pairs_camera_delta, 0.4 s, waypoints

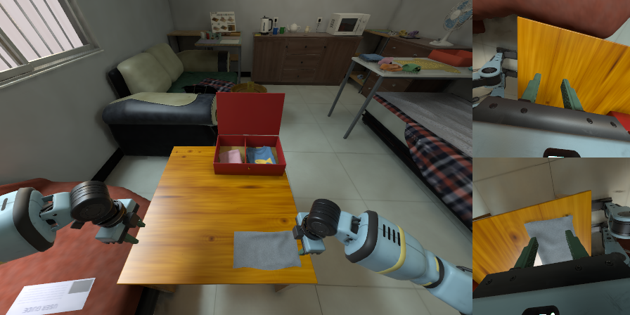R 226 304 563, -3 71 71, -1 71 -71, 55. L -325 247 518, 8 70 71, 1 -71 70, 41. Base. Head 0 45. Camera 1234, 0 -71 -71

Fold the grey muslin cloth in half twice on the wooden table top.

R: position x=-25 y=+10 z=+14 | L: position x=+0 y=+0 z=+0 | base forward=+0 left=+0 turn_left=+0.0 | head pan=+0.1 tilt=+0.0
